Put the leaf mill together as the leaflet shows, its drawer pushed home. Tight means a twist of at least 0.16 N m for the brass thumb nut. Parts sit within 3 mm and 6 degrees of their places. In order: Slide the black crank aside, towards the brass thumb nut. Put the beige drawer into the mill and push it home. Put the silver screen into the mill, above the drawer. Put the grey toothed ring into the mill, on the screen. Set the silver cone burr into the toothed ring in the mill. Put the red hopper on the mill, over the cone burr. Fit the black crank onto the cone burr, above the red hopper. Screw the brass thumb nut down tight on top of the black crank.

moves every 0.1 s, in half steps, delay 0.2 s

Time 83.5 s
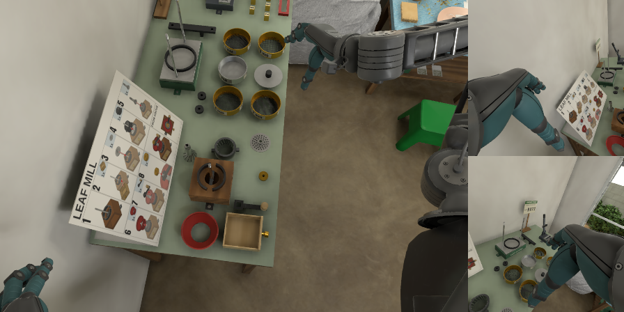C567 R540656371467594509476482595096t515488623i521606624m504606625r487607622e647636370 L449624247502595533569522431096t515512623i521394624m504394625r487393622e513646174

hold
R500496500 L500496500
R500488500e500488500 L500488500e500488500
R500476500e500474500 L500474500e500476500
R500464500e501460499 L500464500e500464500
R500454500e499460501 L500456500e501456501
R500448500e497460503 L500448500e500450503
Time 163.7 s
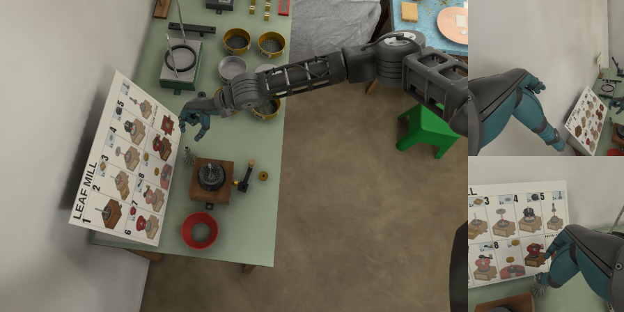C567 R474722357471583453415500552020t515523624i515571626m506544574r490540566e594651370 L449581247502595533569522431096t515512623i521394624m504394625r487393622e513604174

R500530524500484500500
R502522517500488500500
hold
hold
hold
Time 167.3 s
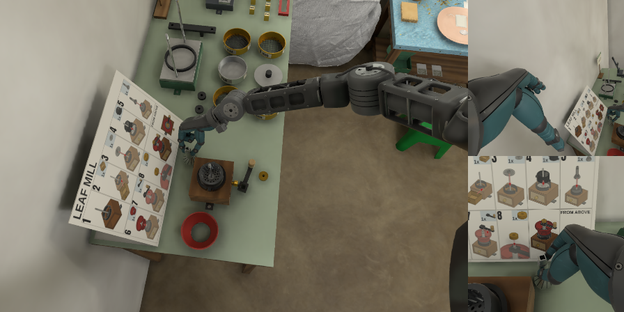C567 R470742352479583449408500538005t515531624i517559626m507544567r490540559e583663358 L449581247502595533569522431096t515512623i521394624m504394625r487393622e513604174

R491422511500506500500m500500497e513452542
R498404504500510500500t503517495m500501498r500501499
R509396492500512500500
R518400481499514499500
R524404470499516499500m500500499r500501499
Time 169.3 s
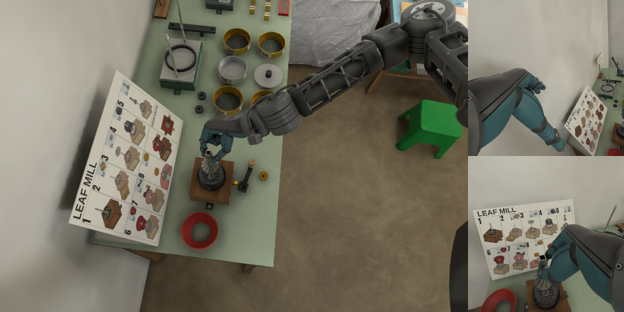C567 R489696329465583456421500562006t516531624i517559626m507545562r490543555e605638377 L449581247502595533569522431096t515512623i521394624m504394625r487393622e513604174

R498506507
R500508503501498501500
R497508500
R499512499
R500514497
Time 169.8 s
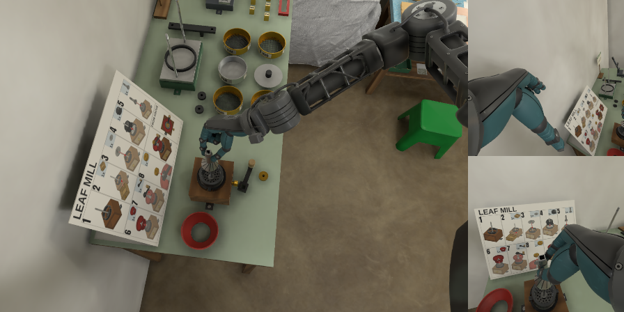C567 R489697331465583457419497558006t516531624i517559626m507545562r490543555e606638377 L449581247502595533569522431096t515512623i521394624m504394625r487393622e513604174

R501518499
R503498500
hold
hold
hold
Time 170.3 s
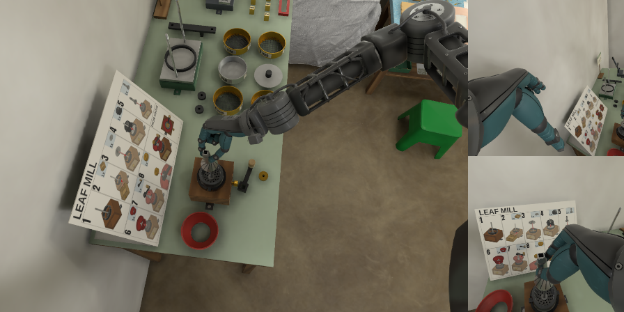C567 R489697331465583457419497558005t517531624i517559626m507545562r490543555e606638377 L449581247502595533569522431096t515512623i521394624m504394625r487393622e513604174

hold
R500498500
hold
R500500500500498500500
R500502500500496500500
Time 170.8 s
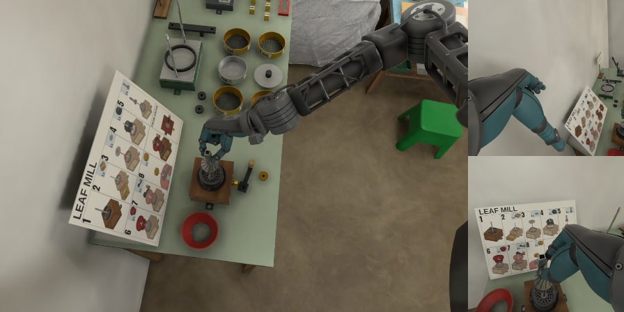C567 R489698331465583457419497559005t517531624i517559626m507545562r490543555e606639377 L449581247502595533569522431096t515512623i521394624m504394625r487393622e513604174

R499504501500494500500
R499506501500494500500
R499508501499494501500
R500510500500494500500
R500510500500494500500
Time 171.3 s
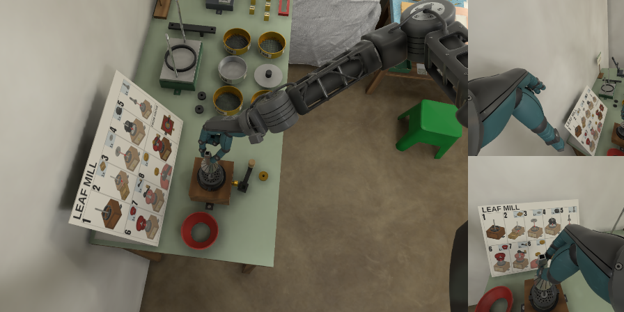C567 R489699331467583455416497555005t517531624i517559626m507545562r490543555e606638377 L449581247502595533569522431096t515512623i521394624m504394625r487393622e513604174

R499508501500494500500
R500510500
R500506500500496500500
hold
hold
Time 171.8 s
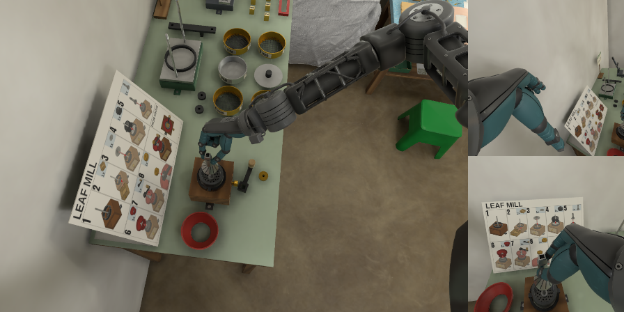C567 R489702330470583453414497550005t517531624i517559626m507545562r490543555e605639377 L449581247502595533569522431096t515512623i521394624m504394625r487393622e513604174

R500500500
hold
hold
R500514500500502500500
R500530500501506499500
R501540499501506499500
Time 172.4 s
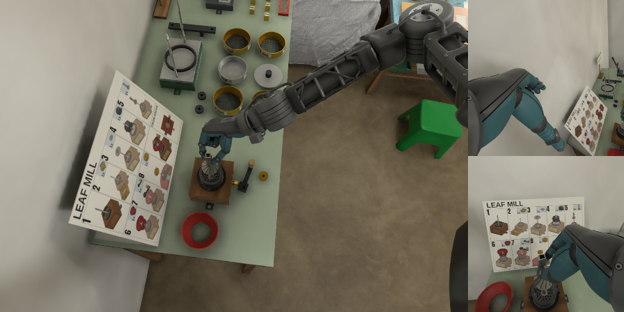C567 R489702331470583453414497550005t517531624i517559626m507545562r490543555e605640377 L449581247502595533569522431096t515512623i521394624m504394625r487393622e513604174

R499538499501506499500
R499538501501508499500
R500538500501508499500
R501540501501506499500
R500538500503506500500
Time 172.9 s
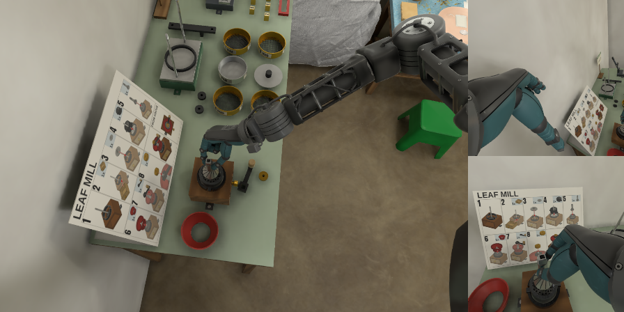C567 R489714330468584456417498556005t517531624i517559626m507545562r490543555e605648373 L449581247502595533569522431096t515512623i521394624m504394625r487393622e513604174

R500528500
R500520500500502500500
R499510501
hold
hold
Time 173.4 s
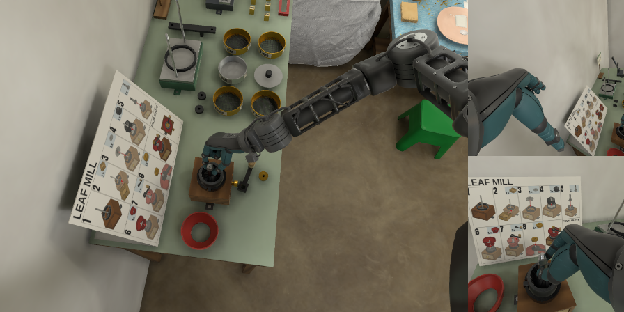C567 R489721330467585458419497558006t517531624i517559626m507545562r490543555e605653370 L449581247502595533569522431096t515512623i521394624m504394625r487393622e513604174

hold
Rt501514496i501488495m500500501
Rt500497501i499510500m499500513r500498505
Rt501468501i499543496m498517540r499501530
Rt500444491i499559489m497558550r497534556
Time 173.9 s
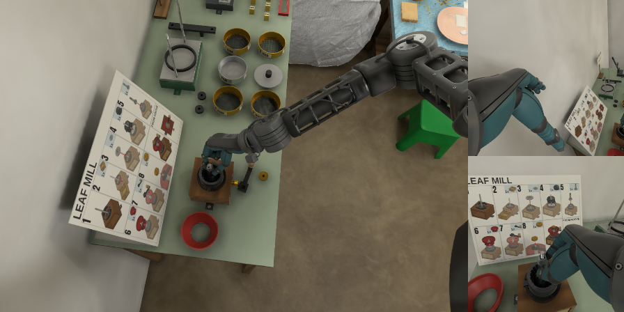C567 R489721330467585458419497558010t516529625i516564626m506544571r490541559e605653370 L449581247502595533569522431096t515512623i521394624m504394625r487393622e513604174

Rt499445485i502555482m498584529r496578547
Rt498465484i503530485r498580519
Rt498483487i503512492r501551495
Rt499492493i504505496m501510495
Rr500510494
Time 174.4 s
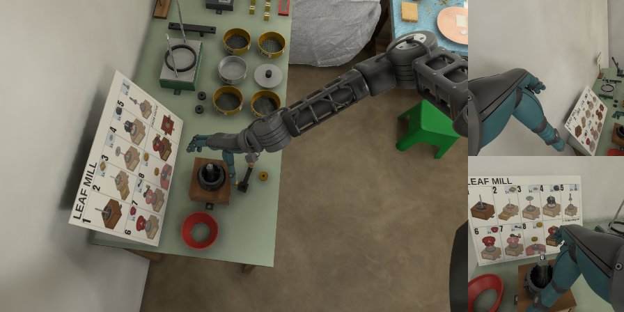C567 R489721330467585458419497558096t515467610i518627609m504627610r487620610e605653370 L449581247502595533569522431096t515512623i521394624m504394625r487393622e513604174

R499498493t500506506i502490509m500489509r500499503
R496494477t500509508i500497504m500497503r500499502
R493492468503498497500t500505503i500497501r500496504
R495494473506496498500t500502502i500494504m500495504r500495504
R493492471509494495500t500501500i500494504m500495504e479502497
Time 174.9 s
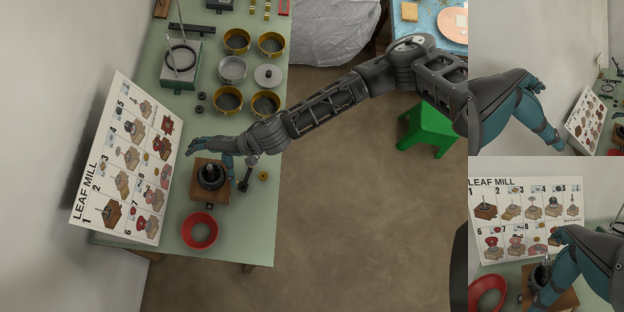C567 R488720326468585459418497558096t515471613i521624612m504626612r488624610e604655369 L449581247502595533569522431096t515512623i521394624m504394625r487393622e513604174

R491490460516490491500t500501501i500496503m500495504r500496503
R486492448521486487500t500502501i500498502m500497502
R485498438522484486500i500499501
R487512440522482486500t500503502
R487530450525482486500t500502501i500497501m500498501
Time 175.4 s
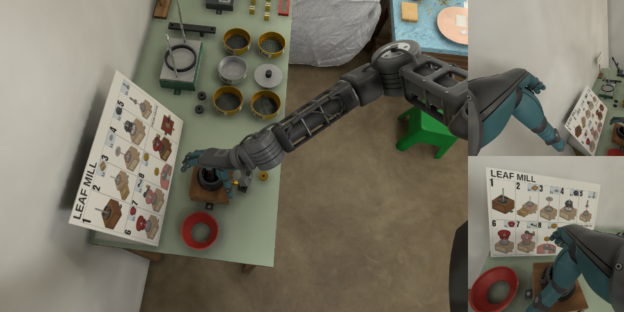C567 R486719315479593469413496549096t515473615i521618617m504619618r488619614e594658365 L449581247502595533569522431096t515512623i521394624m504394625r487393622e513604174

R490544461525482486500t500508503i500495502m500497501
R492552467525484486500t500501501i500501500m500501500
R495550473521486487500t500499500m500501500
R494540476518488490500i500503499
R494530481513490494500e473506479
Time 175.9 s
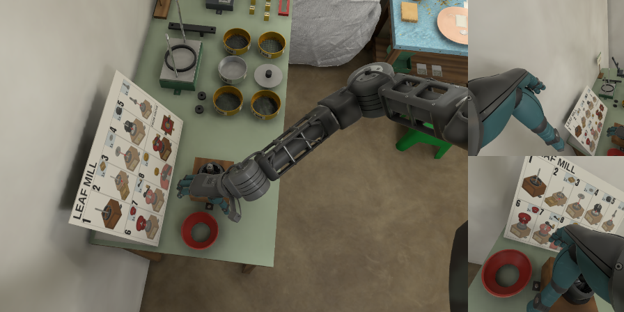C567 R484730305495599488406499534096t515477617i521617618m504618619r488619614e583665356 L449581247502595533569522431096t515512623i521394624m504394625r487393622e513604174

R495524483507494496500
R498516489
hold
hold
hold
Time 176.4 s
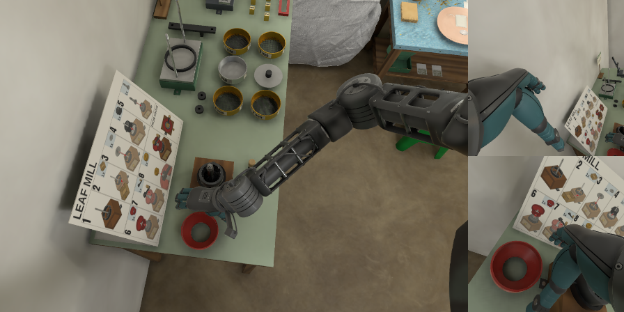C567 R483736301499600495404500529096t515476616i521618617m504618619r488619614e579667351 L449581247502595533569522431096t515512623i521394624m504394625r487393622e513604174

R494514484
R491530468
R487538452
R486536454
R489526464
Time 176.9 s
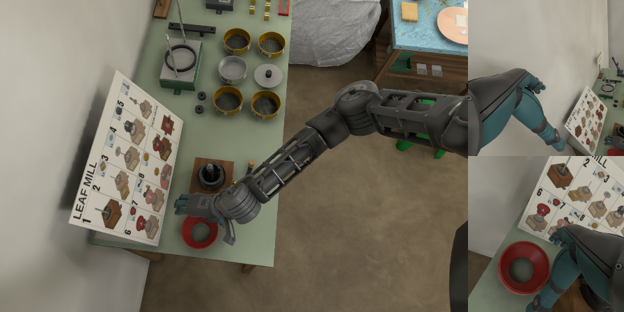C567 R481742294499600495404500529096t515476616i521618617m504618619r488619614e576670346 L449581247502595533569522431096t515512623i521394624m504394625r487393622e513604174

R494518478
R498518491
R499520499
R500514500
hold
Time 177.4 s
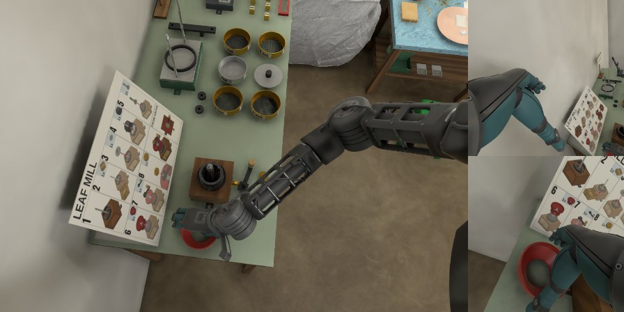C567 R480747290499600495404500529096t515476616i521618617m504618619r488619614e574673340 L449581247502595533569522431096t515512623i521394624m504394625r487393622e513604174

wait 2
Rt500505503i500493504m500495503r500495503
hold
Ri500494503m500495503r500495503
Rt500502501i500495503m500495503r500496503
Ri500496503m500495503r500496503
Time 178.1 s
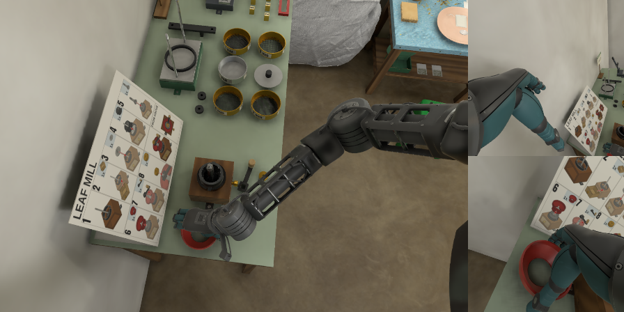C567 R480747290498600495404500529096t515480619i521612621m504614621r488615617e574673340 L449581247502595533569522431096t515512623i521394624m504394625r487393622e513604174

Rt500501501i500495503m500495503r500496503
Rt500497498i500498501m500495502r500494503
Rm500495501r500494502
Rm500495500r500494501
Rm500495500r500495500
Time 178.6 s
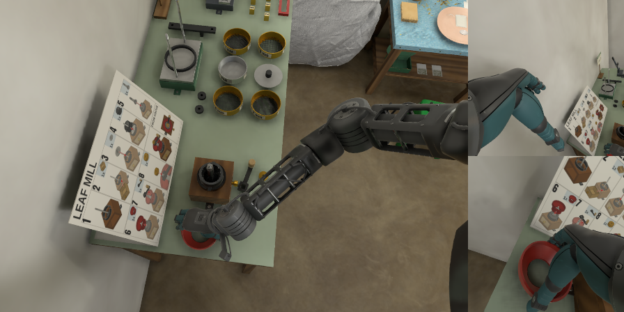C567 R480747290498600495404500529096t515479618i521608623m504605625r488606622e574673340 L449581247502595533569522431096t515512623i521394624m504394625r487393622e513604174

Rt500499500m500495500r500496500
Rm500495500r500496500
Rm500495500r500496500
Rm500495500r500496500
Rm500495500r500496500
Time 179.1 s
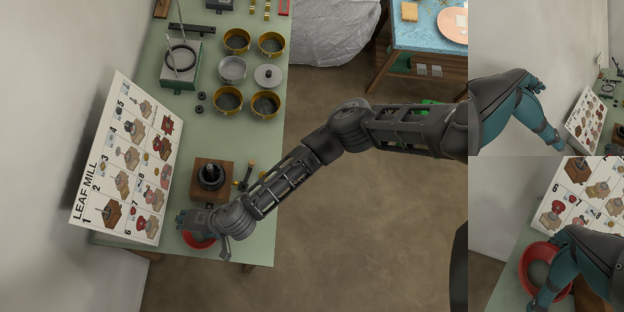C567 R480747290498600495404500529096t515478618i521608623m504598625r488599622e574673340 L449581247502595533569522431096t515512623i521394624m504394625r487393622e513604174

Rt500505502i500497501m500499500r500499500
Rt500510504i500494502
hold
Rt500506502m500496500r500499500
Ri500495502r500499500
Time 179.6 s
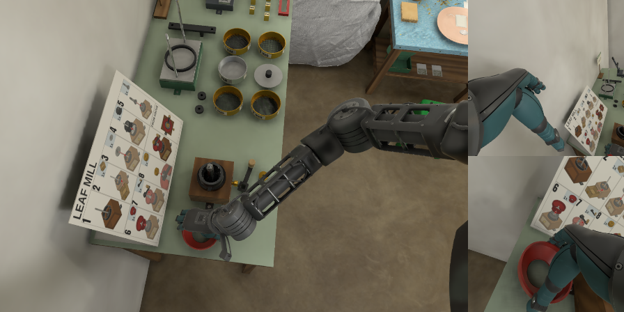C567 R480747290499600495404500529096t515482620i521606624m504598625r488597622e574673340 L449581247502595533569522431096t515512623i521394624m504394625r487393622e513604174

Rt499504501
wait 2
R501474501
R501444504t498503501
R501414513500502500500e499474535
R503398521500506500500e500468543
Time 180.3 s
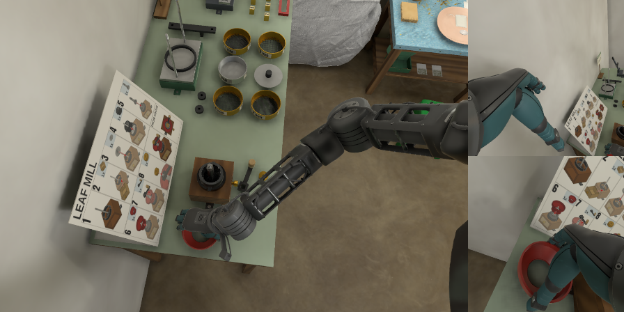C567 R480742291498600495404500529096t515482620i522606624m504597625r488597622e575672342 L449581247502595533569522431096t515512623i521394624m504394625r487393622e513604174

R506394534500508500500e504464547
R509398543497506500500
R512404556497506500500
R513412566500508500500
R517424576500508500500
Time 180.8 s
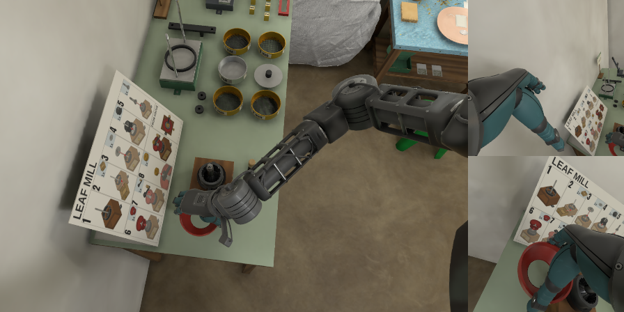C567 R481717299498600493406500534096t514481619i522606624m504597625r488597622e577663355 L449581247502595533569522431096t515512623i521394624m504394625r487393622e513604174

R518434583497508500500
R517456589497506500500
R516478585500506500500t500504501i499495502e540454545
R513498560500504500500
R506516534
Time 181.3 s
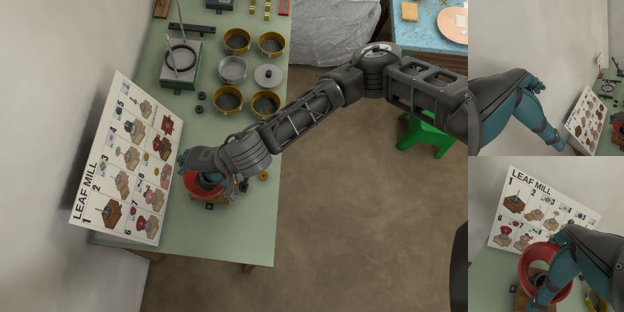C567 R486701321497600492409500541096t514481619i522606624m504597625r488597622e587651368 L449581247502595533569522431096t515512623i521394624m504394625r487393622e513604174

R503546516
R502570511
R501574504
R499560501
R500534500
